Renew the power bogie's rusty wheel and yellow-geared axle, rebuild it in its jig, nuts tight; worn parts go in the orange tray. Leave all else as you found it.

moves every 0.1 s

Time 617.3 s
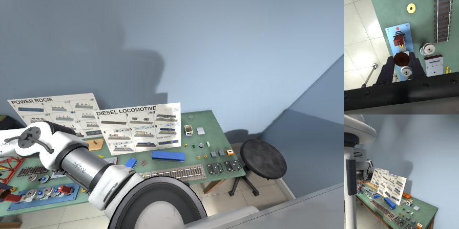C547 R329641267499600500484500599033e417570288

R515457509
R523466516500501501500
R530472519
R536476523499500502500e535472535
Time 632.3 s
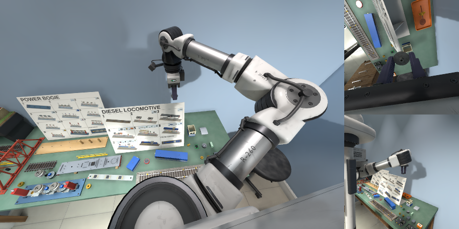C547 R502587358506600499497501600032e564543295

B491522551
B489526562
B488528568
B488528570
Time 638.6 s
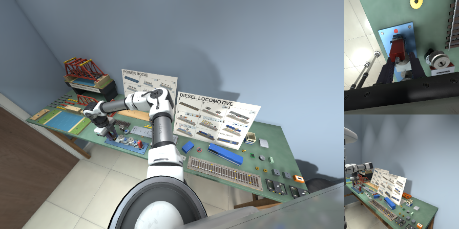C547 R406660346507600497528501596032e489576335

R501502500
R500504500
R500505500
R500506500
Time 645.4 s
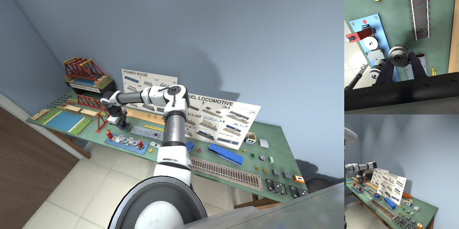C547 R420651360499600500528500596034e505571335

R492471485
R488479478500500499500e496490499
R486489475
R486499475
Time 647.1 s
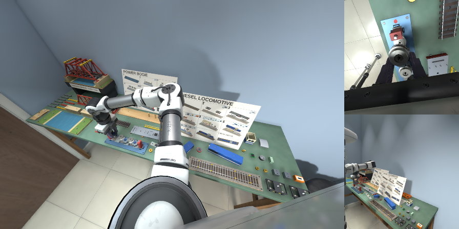C547 R411651344499600500527501596034e499571335

R500506500
R500506500
R500505500
R500505500
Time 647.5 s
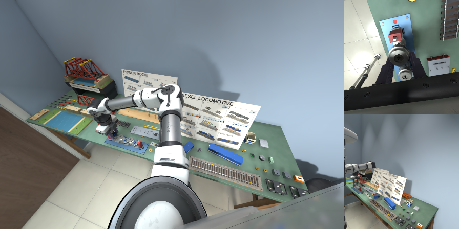C547 R411653345499600500527501596034e499572335

R500505499
R500506499
R500506500
R500505500
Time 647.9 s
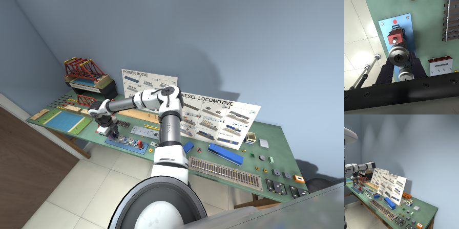C547 R411656344499600500527501596034e499573335

R500505500
R500505500
R500506500
R500506500
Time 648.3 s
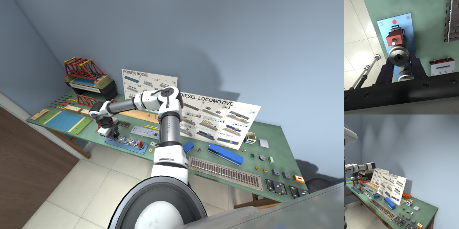C547 R411658344499600500527501596034e498575335

R500505500
R499505501
R499506501
R499504501
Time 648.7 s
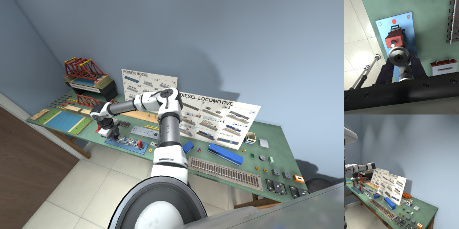C547 R411660344499600499527501596034e498576336

hold
R500500501500500500500
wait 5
R499500501500500500510
hold
hold
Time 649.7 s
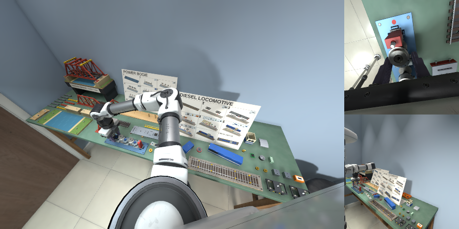C547 R411660345499600499527501596044e498576336

hold
hold
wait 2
R500494500
R501487500500500500487
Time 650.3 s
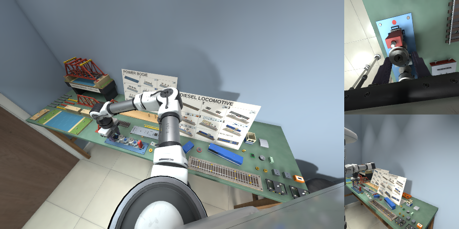C547 R411659345499600499527501596044e498575335

R502477499
R505471499
R515472497500501500500
R526477494
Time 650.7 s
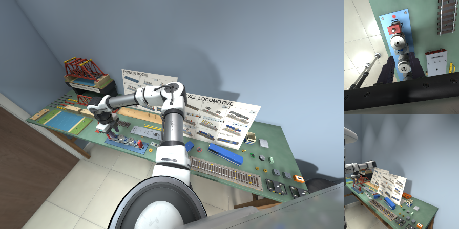C547 R415648344499600500528501596031e502569335

R533486492500502500500
R537493492500502500500
R542498491500503500500
R547500490500503500500
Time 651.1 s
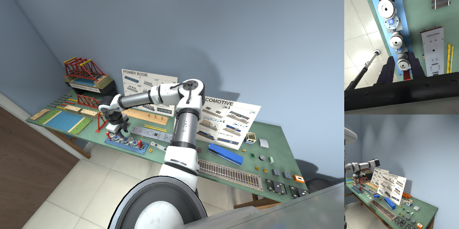C547 R431645340498600500531500595031e518565332

R551500489500503499500
R552500488499503499500
R552501488499503500500
R552501489500503500500
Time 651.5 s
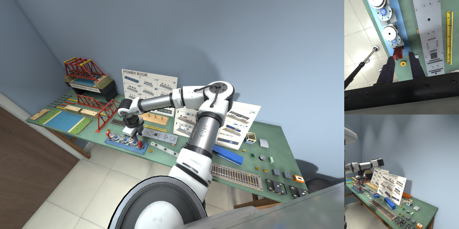C547 R453645335498600500535501594031e538562323

R552500489500503499500
R552500488499503499500
R552501488499503500500
R551501489500503500500
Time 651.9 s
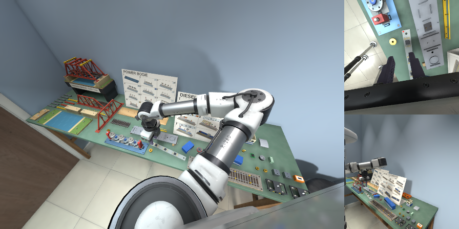C547 R476645331498600500539501592031e557559309

R546503490500503499500
R540507491
R531517493500502500500
R523527495e514516485
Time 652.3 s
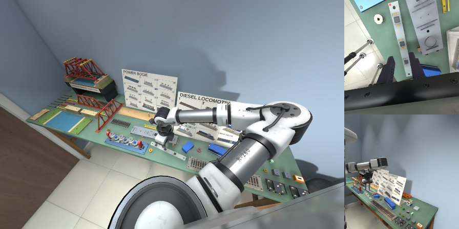C547 R491650328499600501542500591031e569558295

R513533497
R506534499
R502528500
R500519500
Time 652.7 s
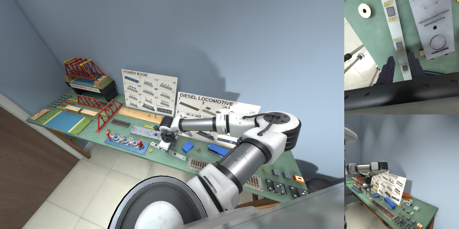C547 R494663327499600500542500591031e571567294

R500510500
hold
hold
hold
R500505500
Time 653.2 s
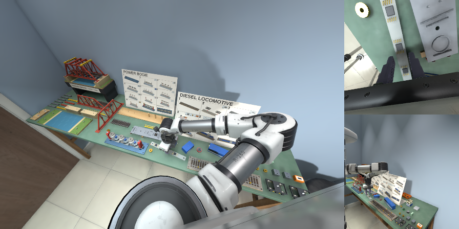C547 R494665327499600500542500591031e571568295

R500510500
R500511501
R500509500499500499500
R500505500
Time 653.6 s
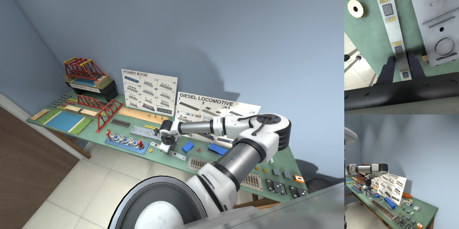C547 R494669327500600500542500591031e570571297

R499502500500500500500
hold
hold
R500500500500500500468
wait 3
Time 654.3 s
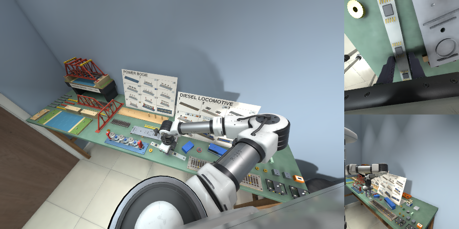C547 R494669327500600500543500590031e570571297

hold
hold
hold
hold
R500492500
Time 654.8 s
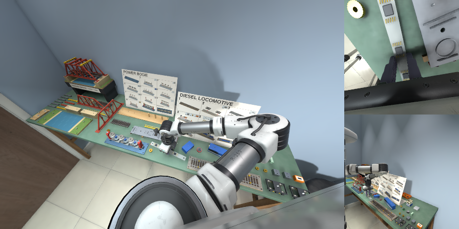C547 R494669327500600500543500590023e570571297

R500483500
R500471500
R499461500
R494453501
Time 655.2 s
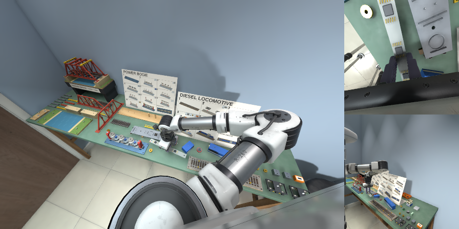C547 R494660327500600500543500590023e571563294

R486452502500499500500
R473460505500498500500
R460470508499497500500
R451481510500497500500
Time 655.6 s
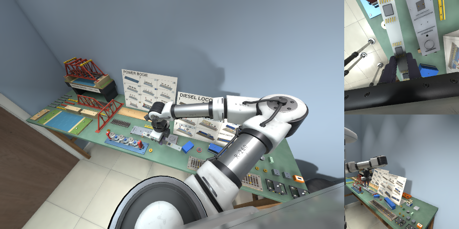C547 R483641329500600500540500591023e564554299

R448490511500497500500
R446496511500496500500
R445499511500496500500
R446500511501496501500
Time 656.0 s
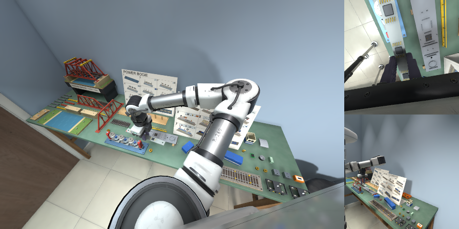C547 R460638333500600499536500593023e546555317

R448500511501497501500
R455500509500497501500
R463500507500497500500
R468502507
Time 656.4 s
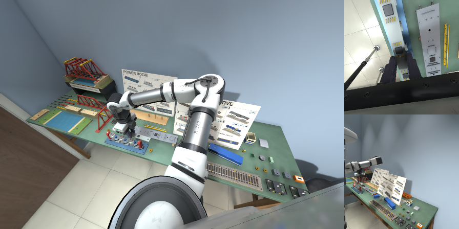C547 R441638337500600499531501595023e529557327

R469504506501498500500
R471508506
R474512505500498501500
R484516503
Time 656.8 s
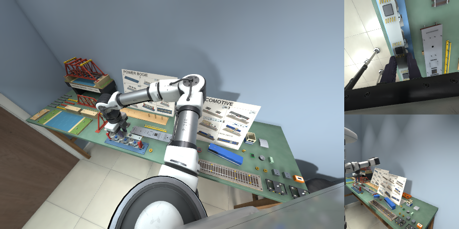C547 R429641339500600500529500596023e517560331

R493516501
R499510501
hold
hold
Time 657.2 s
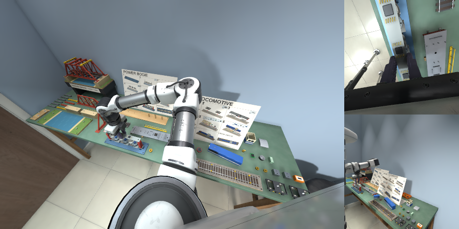C547 R427646340499600500528500596023e515563332

hold
R500500500
R499501500
R499503500
R500505500
R500506500
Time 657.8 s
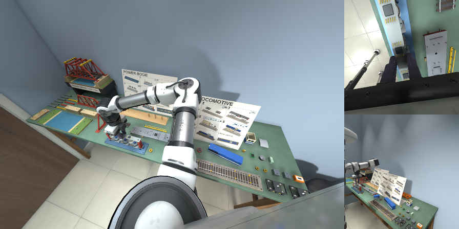C547 R427647340499600500528500596023e514564333

R500506500
R500505500
R500505500
R500506500
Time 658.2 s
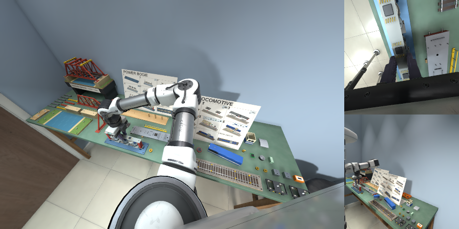C547 R427649340499600500528500596023e514565333

R500506500
R500505500
hold
hold
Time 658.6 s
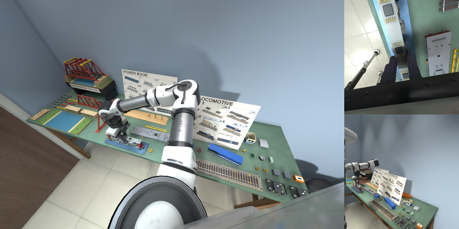C547 R427651340500600500528500596023e514566333

R500502500500500500510
R500502500500500500508
hold
hold
hold
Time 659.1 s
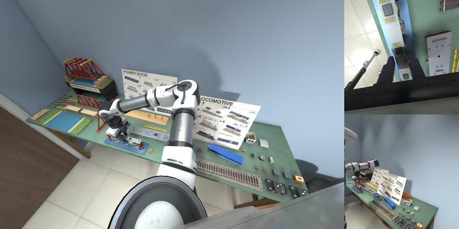C547 R427652340500600500528500596031e514566333

R500499500
hold
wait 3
R500494500
R499486500500498500500
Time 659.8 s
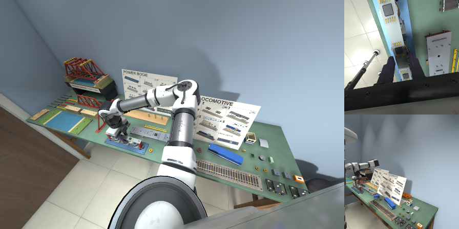C547 R427651340500600500528500596031e514566333

R496479502500492500500
R493477505500485500500
R488482507500478500500
R485490509500473500500
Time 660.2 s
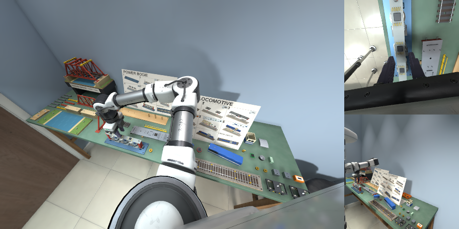C547 R424642342499600500509500600031e512562333

R483496510500468500500
R481498512500464500500
R479499513500460500500
R477500514500456500500
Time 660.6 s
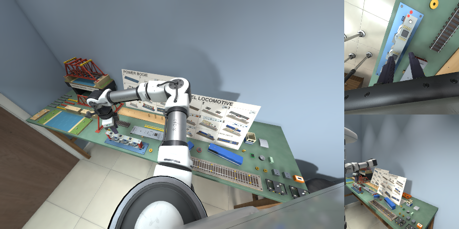C547 R416641346500600500458500591031e505565334

R476500514501454500500
R476500515501454500500
R476500515500454500500
R476500515500454500500
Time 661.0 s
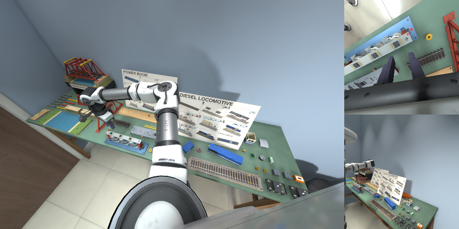C547 R406641353500600500411500545031e494569335

R476500514500454500500
R476500514500454501500
R476500514500454501500
R477501514500456500500
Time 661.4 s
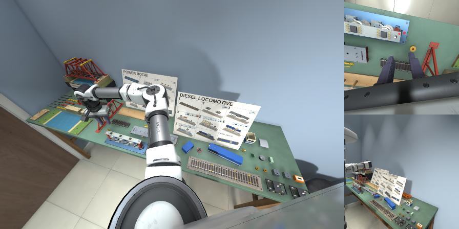C547 R396641358499600499402499480031e483572334

R479505513501461500500
R483511511501467500500
R488523508501476500500
R492532505500484500500
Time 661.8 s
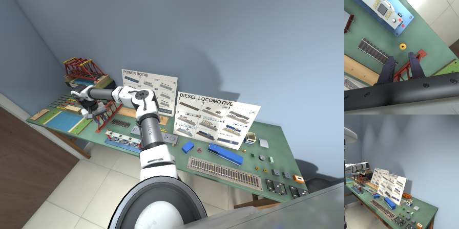C547 R388646363500600500423500437031e473577333

R496538502500492501500
R499538501
R500531501501499500500
R499521501
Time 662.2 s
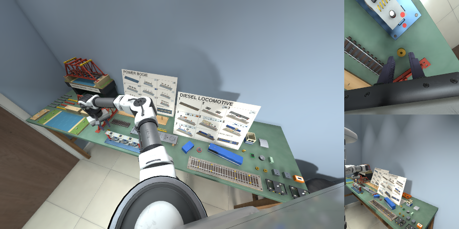C547 R387661363500600500428500431031e471585332

R500511500500500500500
hold
hold
hold
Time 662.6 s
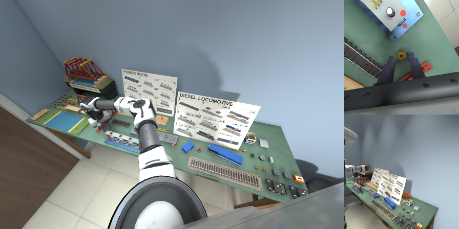C547 R387664364500600500428500431031e470586331

hold
R500504500
R501509500
R501511500
R500509500
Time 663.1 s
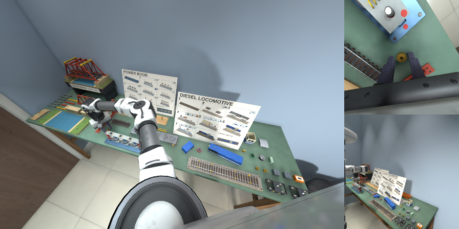C547 R388667363500600500428500431031e470588331

R500505500
hold
R500500500
R500500500500500500469
hold
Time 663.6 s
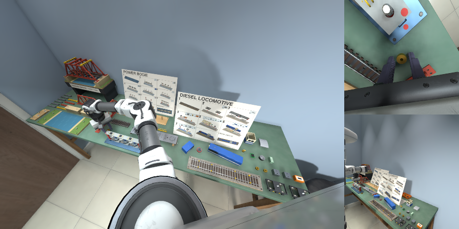C547 R388668364500600500428500431031e470588331

hold
hold
hold
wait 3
R500493500
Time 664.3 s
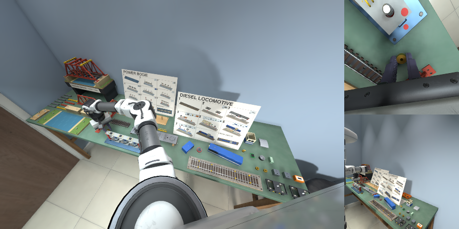C547 R388668364500600500428500431020e470588331

R500485500
R500473500
R500464500
R501459498500499500500
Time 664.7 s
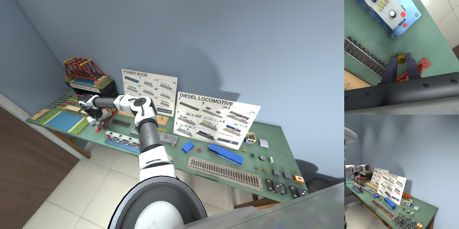C547 R387660363500600500428500431020e471583332

R503459497500498500500
R506461492500496500500
R509466487500493500500
R513476482500490500500
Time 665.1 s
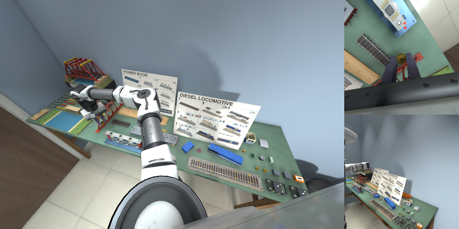C547 R390642360499600501432500427020e477574333

R516487479499488499500
R515496480499488499500
R513501482500490500500
R512505483500491500500
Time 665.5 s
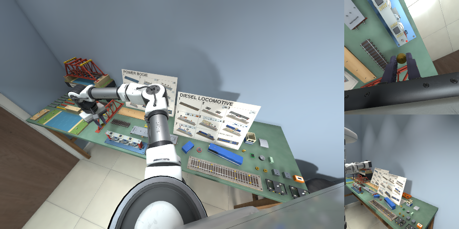C547 R396639352499600501445500416020e485571335

R511508485499491500500
R507512490499494500500
R503514496
R501509499
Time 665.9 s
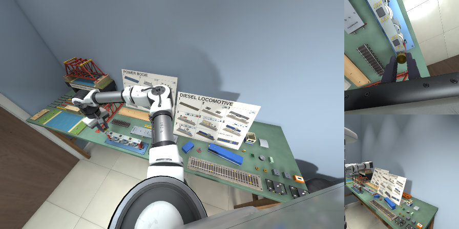C547 R399643348499600500452499412020e489573335

hold
R500500500
hold
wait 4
R499500499
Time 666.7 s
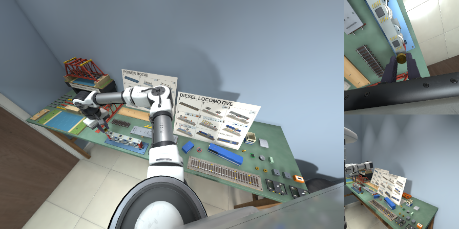C547 R399644348499600500452500412020e489573335

hold
R500500500
hold
R501501500
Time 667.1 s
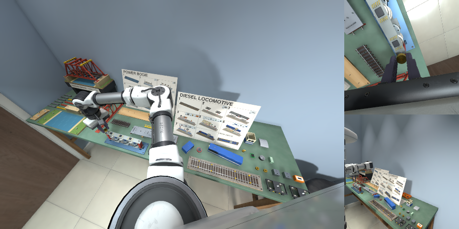C547 R399644348499600500452500412020e489573335

R501502500
R500503500
R500504500
R500506500
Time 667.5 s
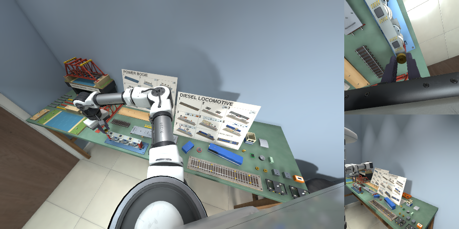C547 R399645348499600500452500412020e489574335

R500506500
R500506500
R500505500
R499503500
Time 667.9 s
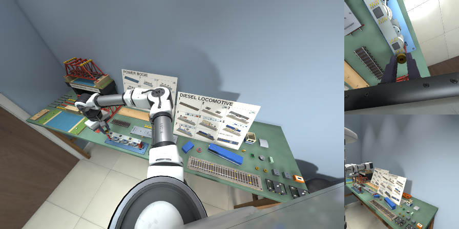C547 R399647348500600500452500412020e489575335

hold
hold
R499502500500525500500
R499502500500550500500
R499502500500560500500
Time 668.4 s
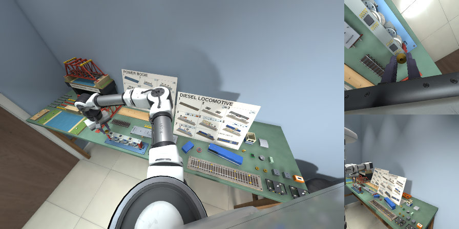C547 R399647348500600500425500433020e488575335

R499502500500561500500
R499502500500562500500e499501500
R499502500500562500500
R499501500500562500500
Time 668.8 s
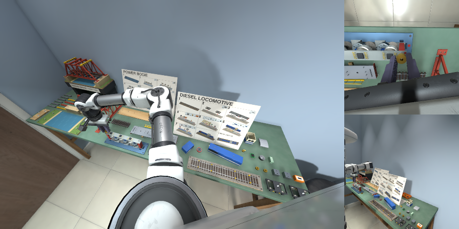C547 R399647348500600500400500505020e488574335

R499501500500562500500
R499501500500562500500
R499501500500562500500
R499501500500562500500
